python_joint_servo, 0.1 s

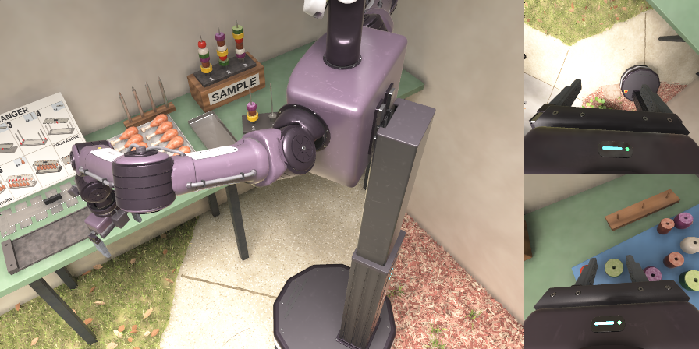R joints 56 75 -118 73 1 -29 -42, 415 -668 66, 46 -54 -70, -77 -64 0, 54. L joints -39 122 17 100 -59 20 121, 451 429 293, 0 0 -100, 0 -100 0, 110. Torso joints 947. Base. Camera -237 761 1245, 37 -54 -76, -86 -50 -7
right.servo_j([0.969, 1.314, -2.061, 1.276, 0.009, -0.514, -0.728])
right.gripper.move(0.054)
left.servo_j([-0.685, 2.132, 0.295, 1.739, -1.038, 0.344, 2.109])
left.gripper.move(0.110)
torso.move(0.947)
base.move(0.000, 0.000, 0.000)

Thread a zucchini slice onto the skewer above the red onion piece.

right.servo_j([0.929, 1.265, -2.065, 1.215, 0.030, -0.501, -0.698])
left.servo_j([-0.686, 2.133, 0.296, 1.738, -1.037, 0.345, 2.109])
